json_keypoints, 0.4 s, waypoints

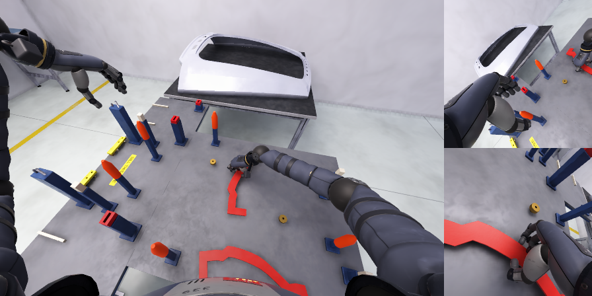R 559 -83 18, -6 -10 -99, 49 86 -12, 19, tips 17 21 109, 17 67 107, 7 45 63, -10 43 56, -22 42 51. L 536 320 488, 7 -5 -100, -82 57 -9, 62, tips 15 -9 125, 21 -86 126, 4 -85 125, -12 -86 122, -28 -88 109. Base. Head 0 50. Camera 127 0 747, 64 0 -77, 0 -100 0
{"right": {"points": [566.4, -70.2, 137.5, 549.7, -99.7, 20.7, 568.9, -65.7, 16.0], "thumb": [17.3, 21.4, 109.2], "index": [17.3, 66.8, 107.2], "middle": [6.5, 44.7, 63.2], "ring": [-10.3, 42.9, 55.7], "little": [-21.9, 41.6, 50.7]}, "left": {"points": [528.0, 326.1, 608.0, 502.9, 343.5, 485.0, 569.9, 297.0, 492.0], "thumb": [14.5, -8.5, 124.7], "index": [21.0, -85.5, 125.7], "middle": [4.0, -85.5, 125.4], "ring": [-12.5, -86.2, 121.6], "little": [-27.9, -88.3, 109.0]}, "base": [0.0, 0.0, 0.000], "head": [0.001, 0.874]}

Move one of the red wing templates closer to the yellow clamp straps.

{"right": {"points": [567.3, -69.4, 140.9, 554.0, -92.8, 23.3, 565.8, -71.8, 20.3], "thumb": [18.5, 44.1, 97.5], "index": [21.2, 46.9, 96.6], "middle": [6.6, 44.8, 63.2], "ring": [-10.5, 43.2, 55.6], "little": [-21.4, 41.5, 50.6]}, "left": {"points": [527.8, 325.9, 607.9, 502.7, 343.4, 484.8, 569.8, 296.8, 491.8], "thumb": [14.6, -8.2, 124.7], "index": [21.0, -85.7, 125.7], "middle": [4.0, -86.0, 125.3], "ring": [-12.5, -86.0, 121.6], "little": [-27.9, -88.1, 109.1]}}
